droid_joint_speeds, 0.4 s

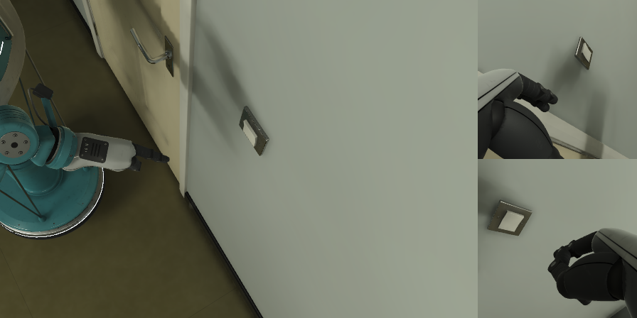R joints 94 52 -70 111 62 -72 58, 536 -194 1318, 22 19 -96, 97 6 23, 0, tips 33 78 95, 29 106 124, 5 41 64. L joints 137 26 -90 102 98 -92 76, 404 71 1440, 0 0 -100, -100 0 0, 96, tips 15 12 123, 21 -106 124, 4 -106 125. Torso joints 465. Camera 699 -457 2123, 3 37 -93, 97 23 12

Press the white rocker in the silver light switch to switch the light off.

[-0.66, -0.21, 0.00, -0.25, -0.99, 1.02, 0.37, 1.00, 0.000, 0.000, 0.000, 0.000, 0.000, 0.000, 0.000, 0.000, 0.000, 0.00, 0.00, 0.00, 0.00, 0.00, 0.00, 0.00, 0.00, 0.000, 0.000, 0.000, 0.000, 0.000, 0.000, 0.000, 0.000, 0.000, 0.000]
